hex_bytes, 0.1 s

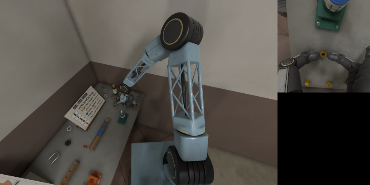R -98 807 521, -3 100 0, -98 -3 19, 23, tips 0 -25 158, 30 125 157, 0 21 160, -30 125 157. Base. Camera 820, 0 76 65, 100 0 0

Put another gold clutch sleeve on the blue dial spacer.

8017FF805800800800DBB8007D4802800800800800800800800800800800800800
